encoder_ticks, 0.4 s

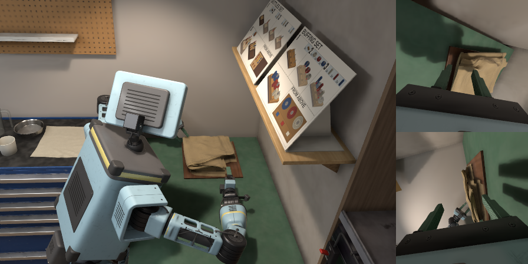R joints 100 42 -96 100 -117 -11 99, 580 -21 93, 45 89 -7, -3 -6 -100, 90. L joints 120 82 -99 113 77 -49 107, 535 411 71, 55 -17 -82, 77 -27 57, 46. Torso joints 376. Base. Camera -190 -1099 1241, 40 73 -56, 89 -45 4
3191,2524,957,3190,722,1920,3172,90,3411,2982,926,3332,2921,1494,3261,46,376,0,0,2048

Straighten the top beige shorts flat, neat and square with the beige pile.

3190,2524,957,3190,722,1921,3171,90,3442,2970,956,3328,2967,1394,3248,46,376,0,0,2048
